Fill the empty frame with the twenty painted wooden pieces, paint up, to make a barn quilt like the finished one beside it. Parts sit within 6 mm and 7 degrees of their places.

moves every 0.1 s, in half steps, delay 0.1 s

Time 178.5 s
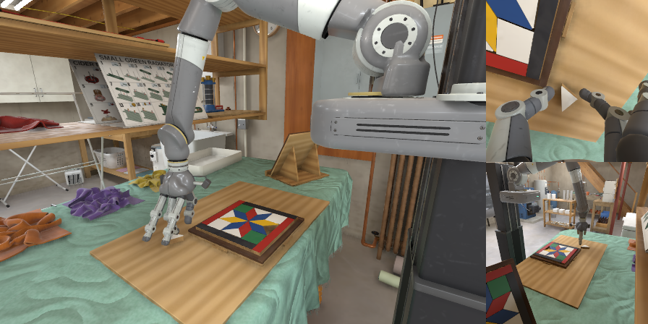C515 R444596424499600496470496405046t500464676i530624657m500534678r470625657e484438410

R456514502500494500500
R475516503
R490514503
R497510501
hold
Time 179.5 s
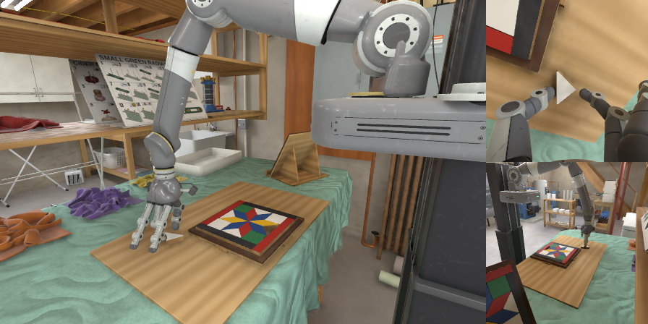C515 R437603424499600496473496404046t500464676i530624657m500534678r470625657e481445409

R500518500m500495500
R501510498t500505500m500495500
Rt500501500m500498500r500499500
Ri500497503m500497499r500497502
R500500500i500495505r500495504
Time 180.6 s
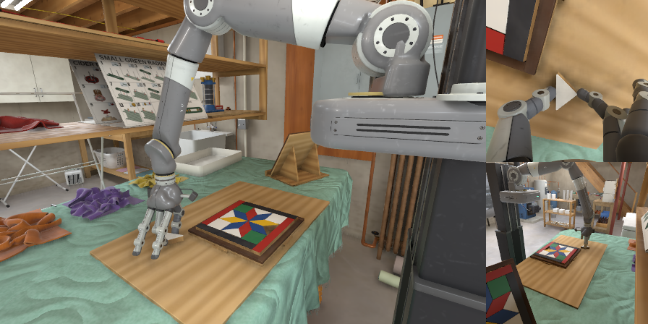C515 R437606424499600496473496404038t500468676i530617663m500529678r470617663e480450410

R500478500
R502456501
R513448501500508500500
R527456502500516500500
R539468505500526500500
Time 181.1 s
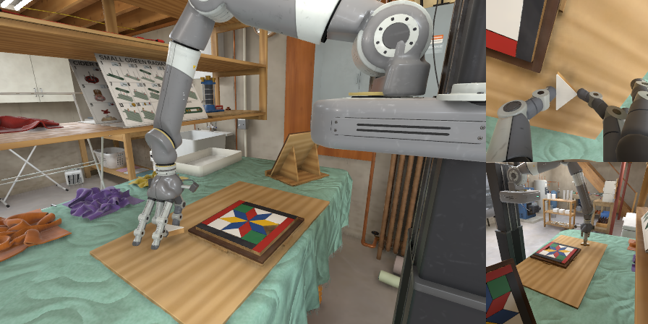C515 R439597424499600496469496405038t500468675i530616664m500529678r470616664e482443409

R547480506500534500500
R554492505500536500500
R554498505498536499500
R554500505499536497500
R553500506501538498500
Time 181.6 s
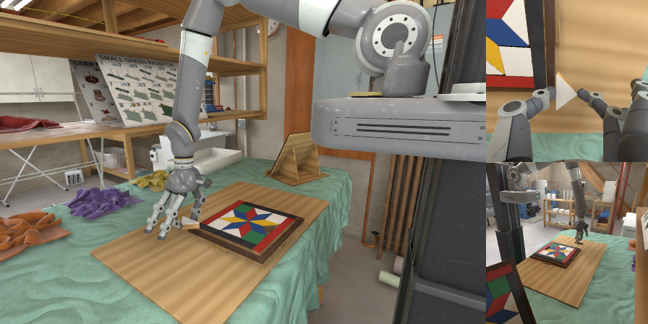C515 R454594426497600496437496423038t500468675i530616664m500529678r470616664e488432411

R554500505500538500500
R554500505500536500500
R555500507500536500500
R554500505498536499500
R554500505498536499500
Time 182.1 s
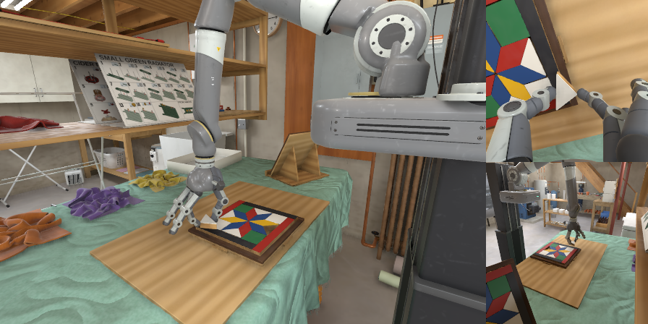C515 R468594428496600498415495447038t500468675i530616664m500529678r470616664e491429416

R554500505500536500500
R554500505501536498500
R553500506501536498500
R552500504500536500500
R554500505500536500500
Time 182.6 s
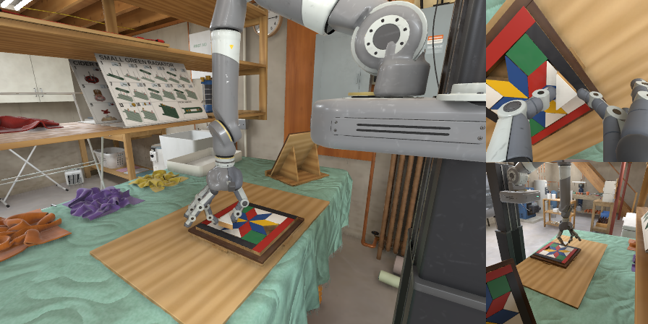C515 R484594429496600500401496484038t500468675i530616664m500529678r470616664e499427427

R555500507500536500500
R553500506498536499500e549500561
R554500505498538499500e553504562
R556500505500538500500e552504558
R554500505500536500500e553506556
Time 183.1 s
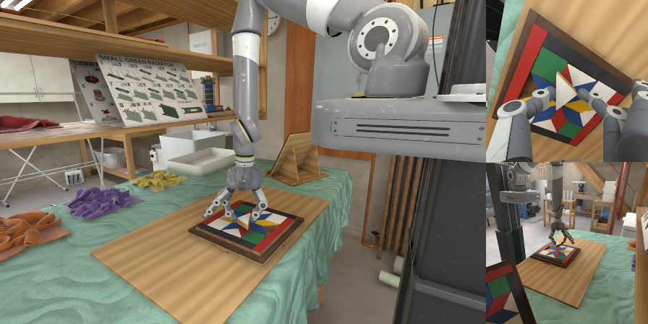C515 R498594431496600501401496516038t500468675i530616664m500529678r470616664e509427439

R552500504500536500500e556508553
R554502505500536500500e557512551
R553502506500534500500e557514547
R545504505500530500500e552514542
R536506502500526500500e542516534
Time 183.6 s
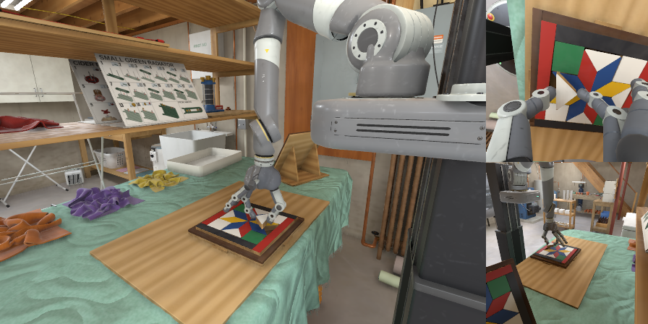C515 R513594432496600502413496549038t500468675i530616664m500529678r470616664e525429454

R523508501500518500500e531514525
R514508502500510500500e516512513
R506508500e505510509
R503510499e500512506
R500510500e498512506
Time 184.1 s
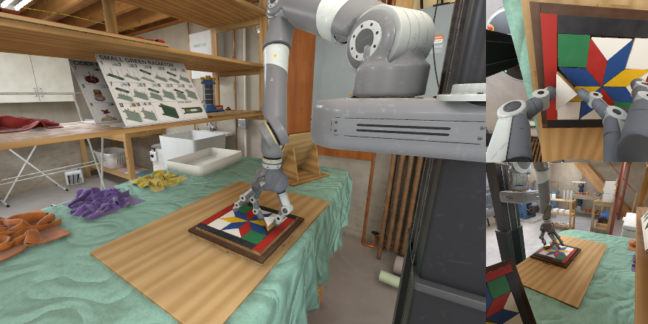C515 R518597432496600503419496559038t500468675i530616664m500529678r470616664e532434461

R500508500e499508504
Re499504502
hold
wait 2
R498502499
R499504497500498500500
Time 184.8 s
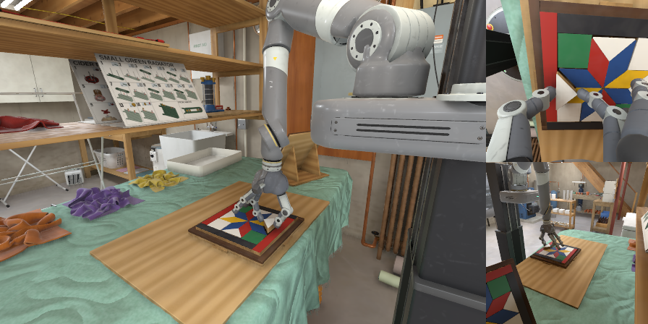C515 R518598432496600503419496559038t500468675i530616664m500529678r470616664e532435461

R499506497
R500506500
R499506502
R500506500
hold
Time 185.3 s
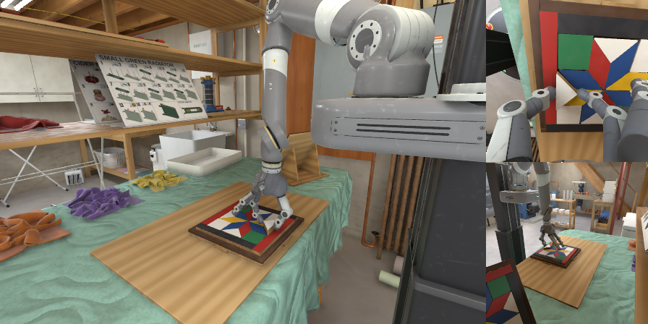C515 R517599432496600503419496558038t500468675i530616664m500529678r470616664e531437462

hold
hold
R500498500t500501500m500499500
Rt500499500m500499500
R502496501t500498500m500502500
R502494501t500498500m500502500
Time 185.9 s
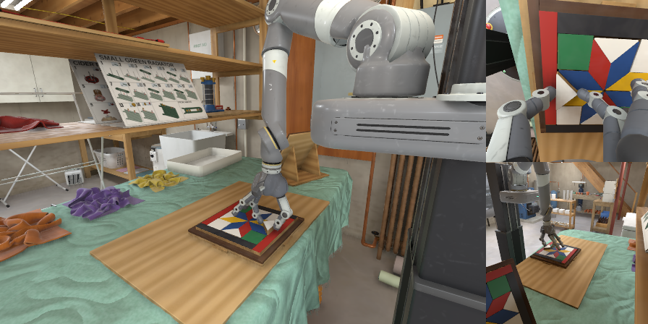C515 R517600432496600503419496558039t500468676i530616664m500530678r470616664e531437462

R500488500
R498478499i500503498m500502500r500503498
R500458500i500506496r500506496
R497438501t500496500i500507495m500504500r500506495
R484422508t500488500i500505496m500512500r500505496
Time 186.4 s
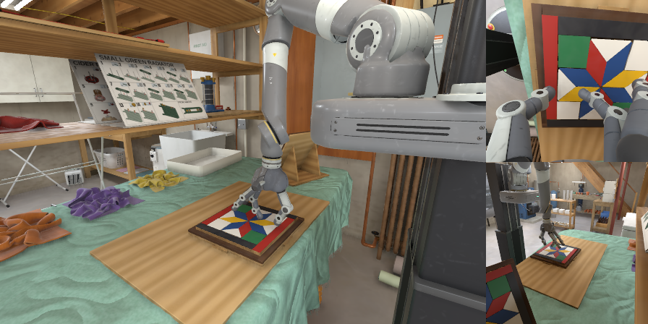C515 R517594432496600503419495558043t500466676i530619662m500532678r470619662e531430458

R471416512t500486500i500503497m500513500
R470430511r500502498e479418407
R475450507
R482460508i500504496r500501499
R484460508r500504496
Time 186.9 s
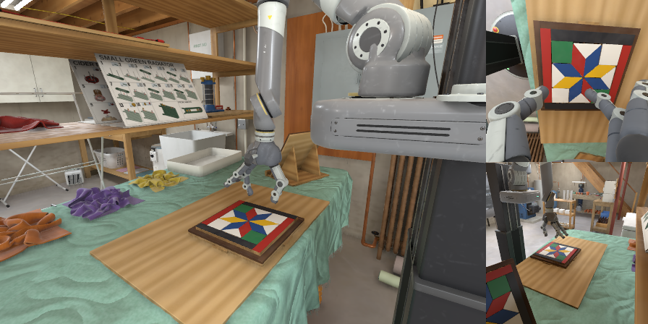C515 R511573435496600503419495558069t500453676i530621660m500545678r470621660e526405432

R482460508
R480458507r500504497e468470409
R479456509r500504496
R481456510r500502498
R481454510e505476439
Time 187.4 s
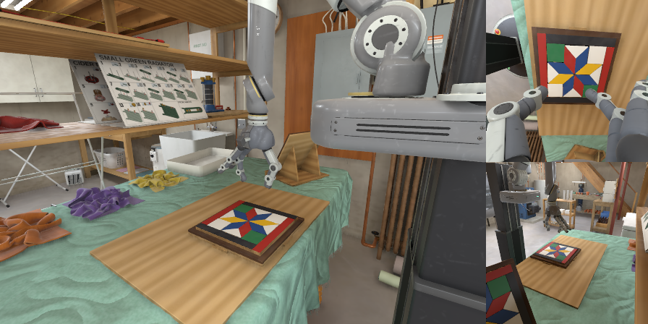C515 R506562437496600502419495558070t500452676i530622660m500546678r470624657e520398412

R479446509e515474441
R478444511e515476441
R482456508e510484459
R487474506e506492479
Re502498490
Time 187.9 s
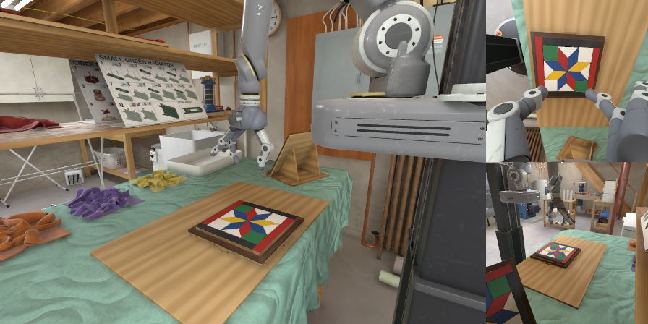C515 R500548439496600503419495558070t500452676i530622659m500546678r470625657e523391396

hold
hold
hold
hold
hold
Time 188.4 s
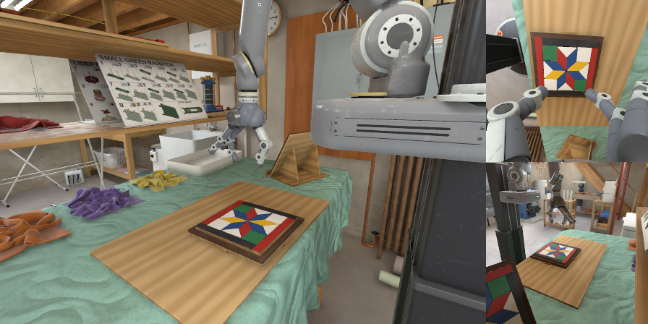C515 R500547440496600503419496558070t500452676i530622659m500546678r470625657e523391396

hold
hold
hold
hold
hold
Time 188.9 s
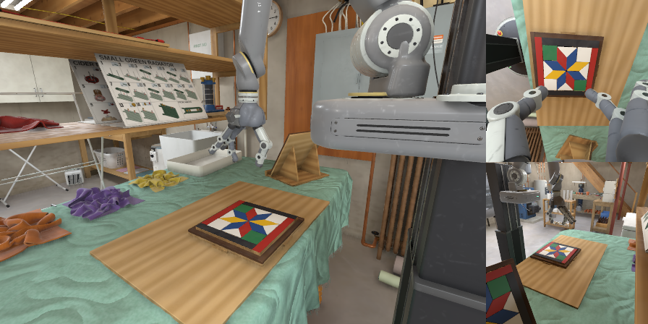C515 R500547440496600503419496558070t500452676i530622659m500546678r470625657e523391396

done
